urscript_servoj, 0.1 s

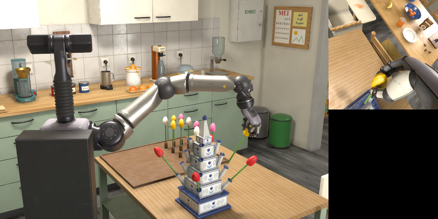R joints 143 41 -110 61 53 -77 29, 124 -694 327, 45 16 -88, -61 -66 -43, 24, tips 12 19 104, 20 55 105, 5 57 105, -8 35 49. Torso joints 822. Base. Camera -1265 -337 833, 96 -2 -28, -2 -100 -1
servoj([2.4959, 0.7239, -1.9180, 1.0626, 0.9280, -1.3421, 0.4994])
rq_move(179)
set_thumb([0.012, 0.019, 0.104])
set_index([0.020, 0.055, 0.105])
set_middle([0.005, 0.057, 0.105])
set_ring([-0.008, 0.035, 0.049])
set_torso([0.822])
set_base([0.000, 0.000, 0.0000])

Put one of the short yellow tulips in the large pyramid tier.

servoj([2.5786, 0.8008, -2.0206, 0.9665, 0.8870, -1.4089, 0.5306])
rq_move(224)
set_thumb([0.013, 0.026, 0.103])
set_index([0.020, 0.053, 0.105])
set_middle([0.005, 0.053, 0.104])
